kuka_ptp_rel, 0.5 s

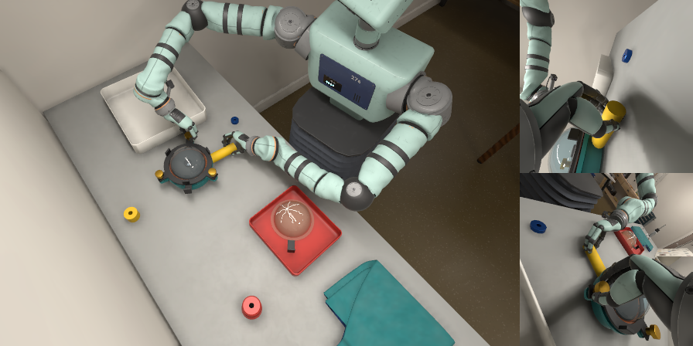R joints 71 80 -68 86 157 -87 -62, 492 -326 87, 0 0 -100, -16 99 0, 21, tips 13 22 105, 18 56 105, 4 56 106. L joints 79 18 -84 94 37 -26 22, 411 -215 23, 36 -40 -84, 19 92 -35, 25, tips 11 -20 104, 17 -58 105, 2 -58 105. Torso joints 196. Base. Camera 816 268 979, -37 -31 -88, -66 75 1

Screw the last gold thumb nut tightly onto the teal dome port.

R: PTP_REL {A1 -0.89, A2 10.29, A3 -4.42, A4 15.39, A5 -16.78, A6 32.92, A7 21.32}
R: GRIP(4.2)
R: SET_thumb({thumb_x 1.6, thumb_y 14.3, thumb_z -4.5})
R: SET_index({index_x -0.8, index_y -5.5, index_z -2.1})
R: SET_middle({middle_x -0.1, middle_y -1.6, middle_z -1.6})
L: PTP_REL {A1 -0.11, A2 -0.07, A3 -0.09, A4 -0.22, A5 -0.07, A6 0.23, A7 -0.10}
L: GRIP(10.5)
SET_torso({t1 0.9})
